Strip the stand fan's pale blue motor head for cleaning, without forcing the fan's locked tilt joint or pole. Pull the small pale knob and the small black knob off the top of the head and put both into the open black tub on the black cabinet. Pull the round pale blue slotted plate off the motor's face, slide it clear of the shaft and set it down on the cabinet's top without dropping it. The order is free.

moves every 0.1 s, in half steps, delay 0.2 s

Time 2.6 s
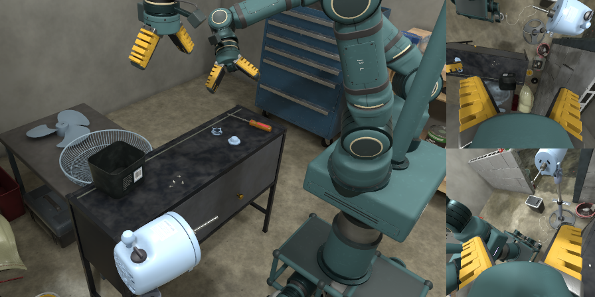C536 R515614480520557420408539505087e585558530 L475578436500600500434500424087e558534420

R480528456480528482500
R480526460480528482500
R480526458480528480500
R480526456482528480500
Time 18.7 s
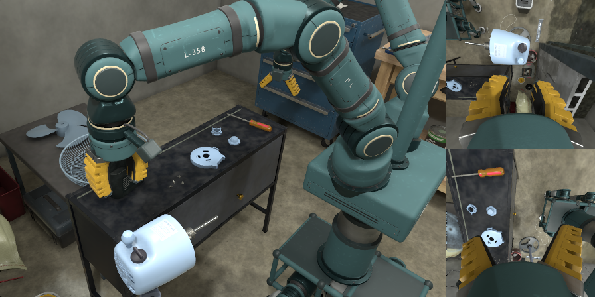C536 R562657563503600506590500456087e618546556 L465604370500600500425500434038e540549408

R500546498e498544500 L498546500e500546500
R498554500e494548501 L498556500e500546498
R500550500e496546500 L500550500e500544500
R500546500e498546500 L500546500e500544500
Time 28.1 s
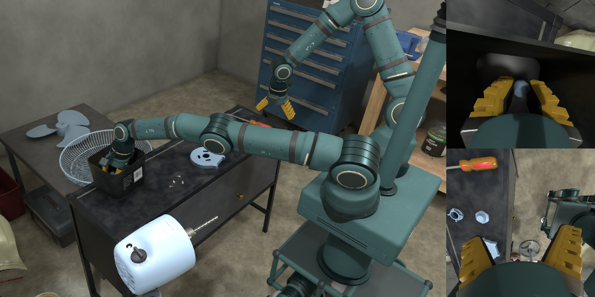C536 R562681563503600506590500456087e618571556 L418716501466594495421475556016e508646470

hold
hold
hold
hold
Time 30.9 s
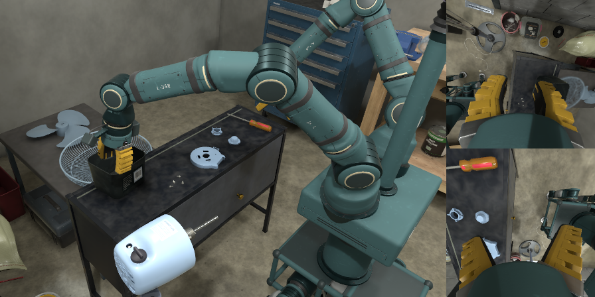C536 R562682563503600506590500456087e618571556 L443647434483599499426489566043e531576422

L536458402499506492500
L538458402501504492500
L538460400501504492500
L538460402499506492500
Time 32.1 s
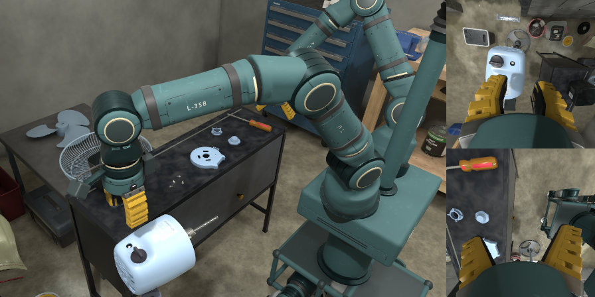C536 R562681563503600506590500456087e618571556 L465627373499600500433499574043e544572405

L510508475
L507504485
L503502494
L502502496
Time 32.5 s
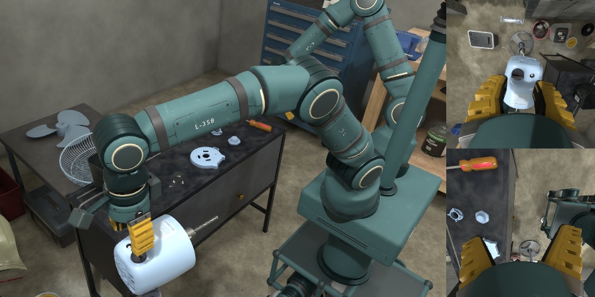C536 R562681563503600506590500456087e618571556 L469629362500600500433500574043e544574402

hold
hold
hold
L500518500
L498538498
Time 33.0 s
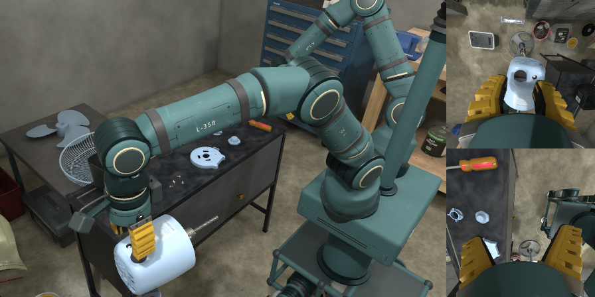C536 R562681563503600506590500456087e618571556 L470629361500600500433500574043e544574402

L498546498
L500538498
L502526500
L500518500
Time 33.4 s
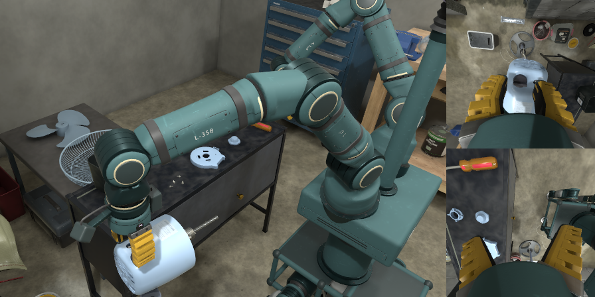C536 R562681563503600506590500456087e618571556 L469635361500600500433500574043e543575401

L500510500
L500506500
L500502500
hold
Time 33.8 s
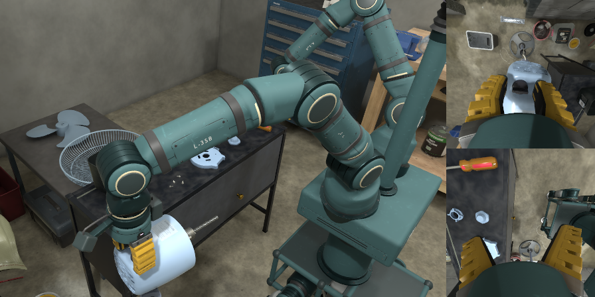C536 R562681563503600506590500456087e618571556 L470640360500600500433500574043e543575401

L500500500500498500460
L500500500500498500460
L500500500500500500460
hold
L500500500500500500460
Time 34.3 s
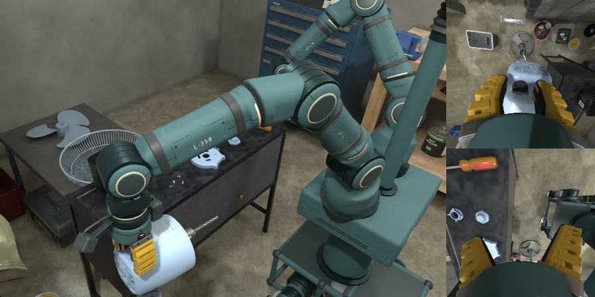C536 R562681563503600506590500456087e618571556 L470640360500600500433500574043e543575401

L502500500500500500474
hold
L502498500
L502492500
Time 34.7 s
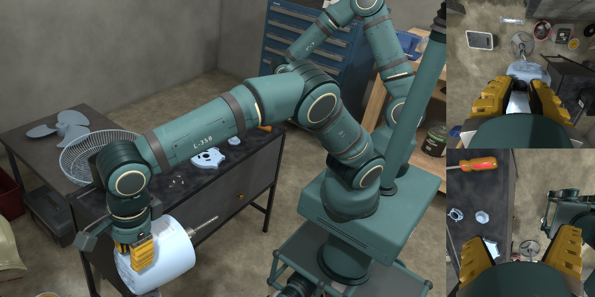C536 R562681563503600506590500456087e618571556 L469639361499600500433500574024e543575401

L502484500
R502500500 L502474500
L502460500
L498456500
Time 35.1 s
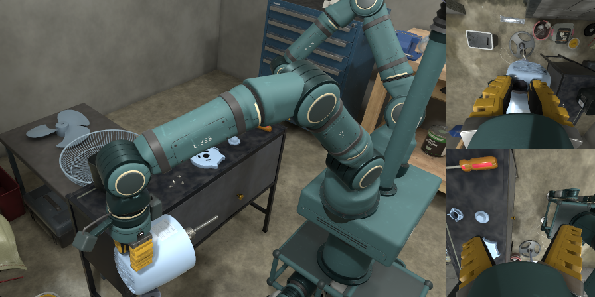C536 R561682563503600506590500456087e618571556 L469639361500600500433500574024e543575401

L498460500
L500472500
L500486500
L500496500
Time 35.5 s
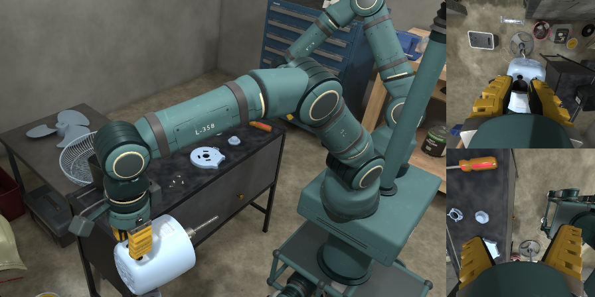C536 R562682563503600506590500456087e618571555 L470630361500600500433500574024e544574401

hold
hold
L492498521
L484496546500502502500
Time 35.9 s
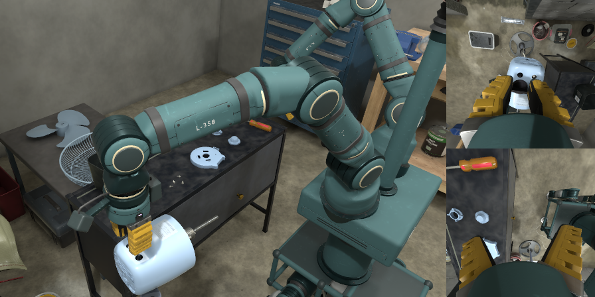C536 R562682563503600506590500456087e618571555 L470628361500600500433500574024e544574401

L473494573500506504500
L469496590500506504500
L464502602502506504500
L464510602503506506500
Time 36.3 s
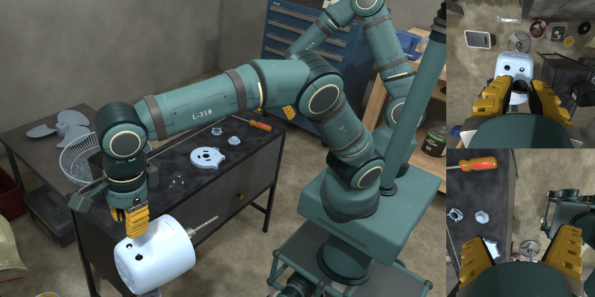C536 R562682563503600506590500456087e618571555 L466628372498600500435498576024e544572404

L462518602503506506500
L466524600501506506500
L466534598500506504500
L466540598502506504500
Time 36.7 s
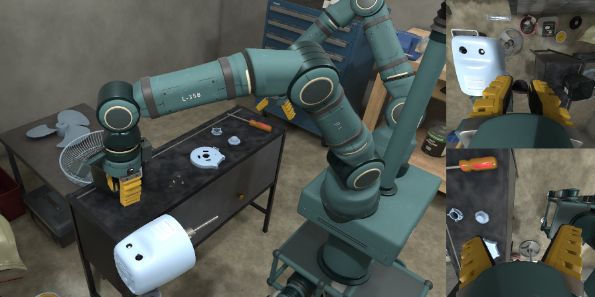C536 R562682563503600506590500456087e618571555 L459630393494600501438495578024e544570409

L465544596503504506500
L465546596501504506500e473516515
L467544594501504506500
L467544594502506504500
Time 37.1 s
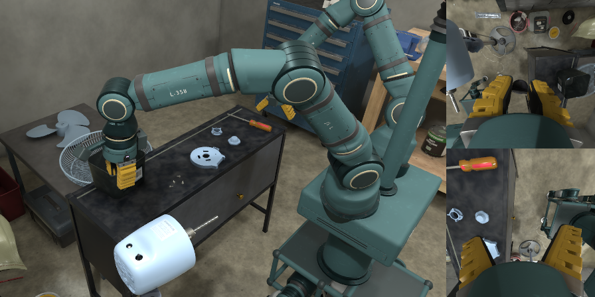C536 R562682563503600506590500456087e618571555 L452639413491600503441493580024e539572414

L465544596502506504500
L466546598501506506500
L467544594501504506500
L467544594501504506500
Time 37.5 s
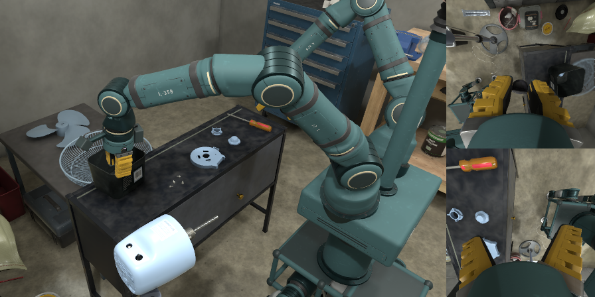C536 R562682563503600506590500456087e618571555 L445648433489599504444490583024e532576418

L465546594500506504500
L465546596502506504500
L468546598503506506500
L467544594501504506500
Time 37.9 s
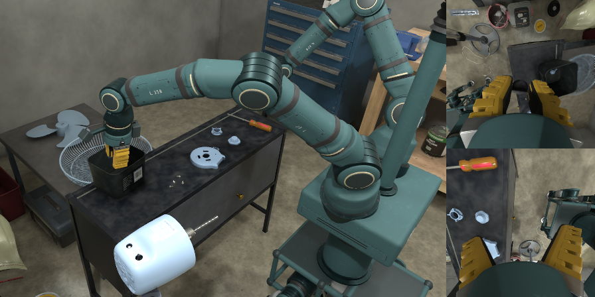C536 R562682563503600506590500456087e618571555 L438657453486599504448489585024e524583426

L467546596501504506500
L465546596501504506500
L465546596501506506500
L467544594503506506500
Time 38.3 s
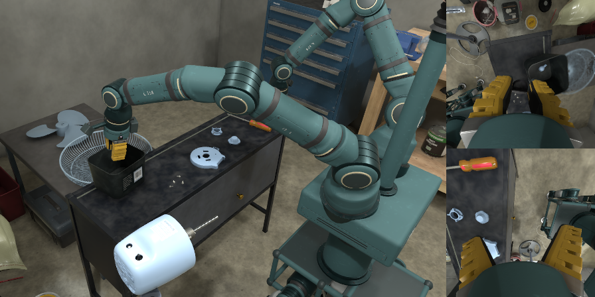C536 R562682563503600506590500456087e618571555 L432667474482598506451486586024e516593437

L467544592503504506500
L467542590501504506500
L472536577500504504500
L478530564500504504500
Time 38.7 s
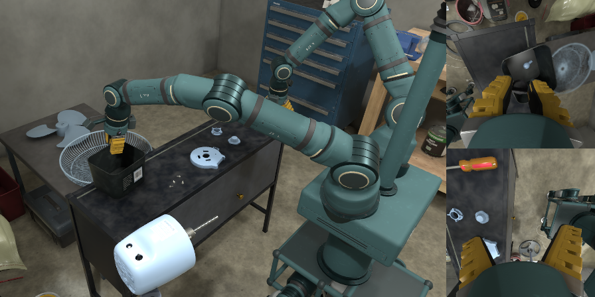C536 R562682563503600506590500456087e618571555 L425676493479598508455484588024e509607451

L484520542
L490512525
L495506511
hold
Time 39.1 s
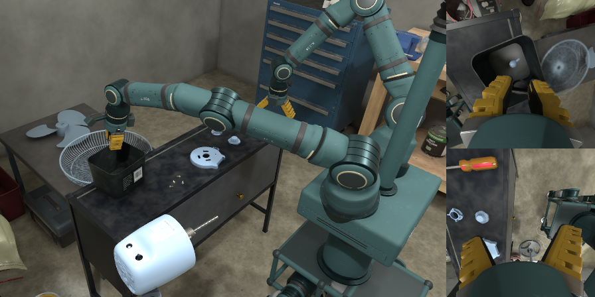C536 R562682563503600506590500456087e618571555 L421682505478597508457483589024e507623464

hold
hold
L498504496500494502500
L495508492501486506500
L491512487501476508500
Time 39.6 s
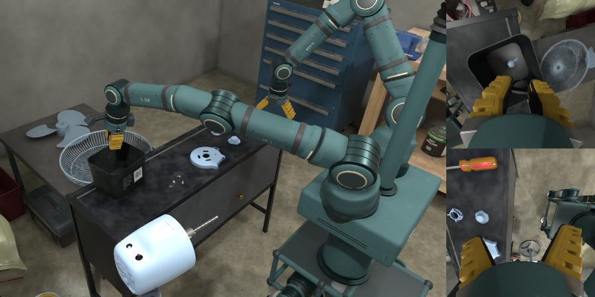C536 R562682563503600506590500456087e618571555 L421682506477597508457482588024e507625466

L488516485501470510500
L486520485501466512500
L486520483501466512500
L486520481501464512500
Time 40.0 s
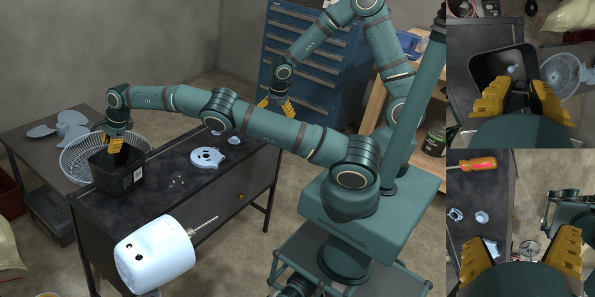C536 R562682563503600506590500456087e618571555 L419685503470595504443479579024e508623465

L486524483501466512500
L489534487501470510500
L493542489501478508500
L495556494501486506500
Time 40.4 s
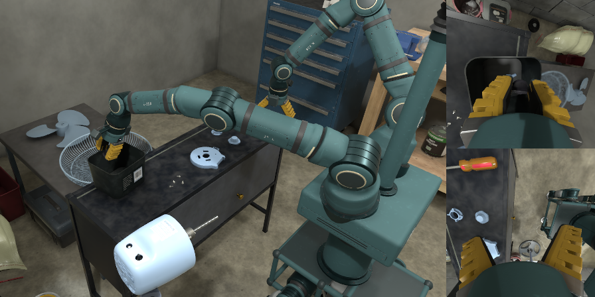C536 R562682563503600506590500456087e618571555 L416690500462593497427472563024e508623466

L498570498
L500580498
L500578498
L500564500
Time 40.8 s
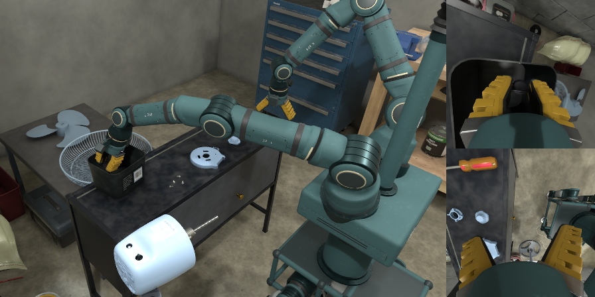C536 R562682563503600506590500456087e618571555 L415703499460591494423470556024e507630468

L500546500
L498526500
L500514500
L500508500
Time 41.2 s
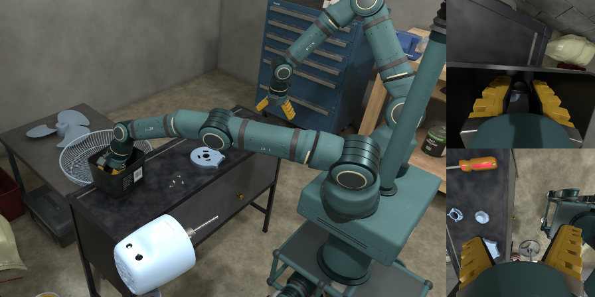C536 R562682563503600506590500456087e618571555 L415715499460591494423470556024e507641469

L500506500500498500524
hold
L500500500500500500500
hold
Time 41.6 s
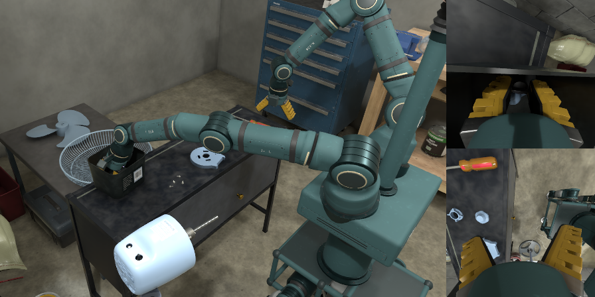C536 R562682563503600506590500456087e618571555 L415716499460591494422470555024e507644469

hold
hold
hold
hold
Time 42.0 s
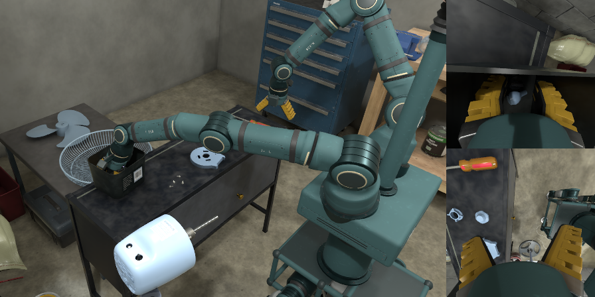C536 R562682563503600506590500456087e618571555 L415716499460591494423470556043e507644469

L500478500
L500454500
L500422502
L502406502
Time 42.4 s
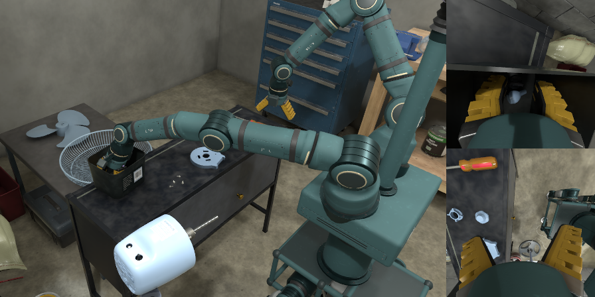C536 R562682563503600506590500456087e618571555 L415714499460591494423470556043e507643469

L500392500
L506394497500500498540
L514392497500500500540
L523398494500500500540
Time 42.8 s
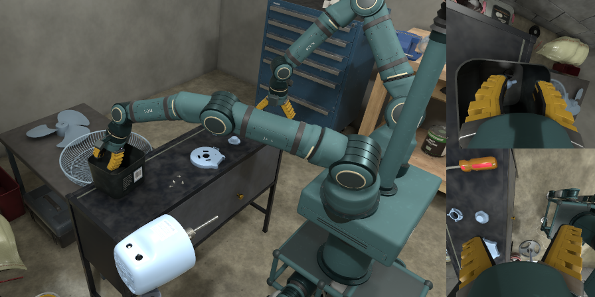C536 R562682563503600506590500456087e618571555 L415694499459591494423470556043e508627468

L525410491500500500540
L519432492500500498529
L514456495
L508474497
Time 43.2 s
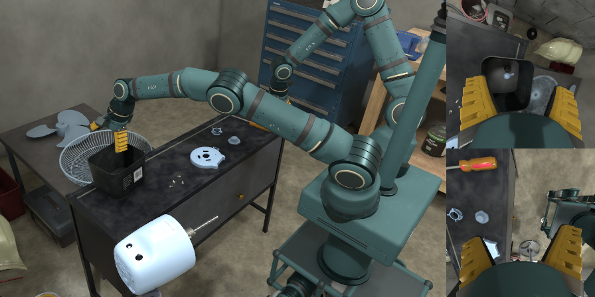C536 R562681563503600506590500456087e618571556 L419674497459591494423469556083e511609464

L504488500
hold
hold
hold
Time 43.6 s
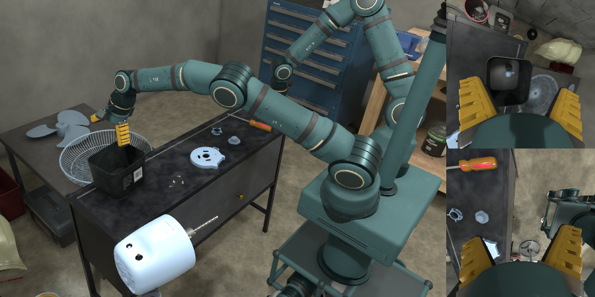C536 R562682563503600506590500456087e618571555 L421669497460591494423470556087e513604462

hold
hold
hold
hold
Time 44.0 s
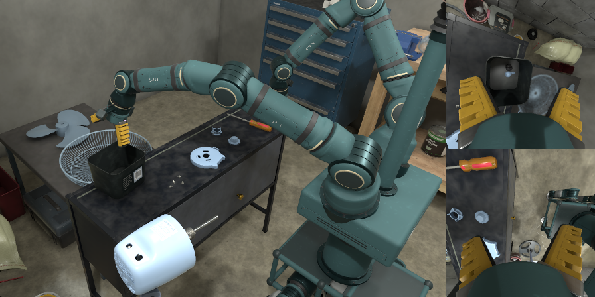C536 R562682563503600506590500456087e618571555 L421669497460591494423470556087e513604463

hold
hold
hold
hold
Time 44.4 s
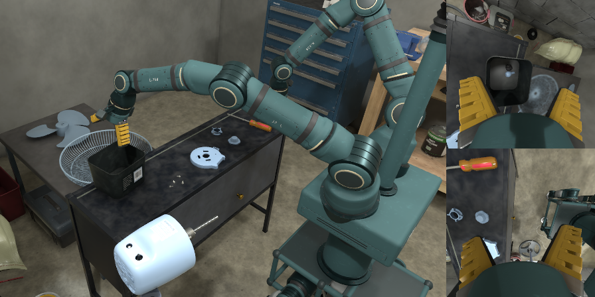C536 R562682563503600506590500456087e618571555 L421669497460591494423470556087e513604463

done
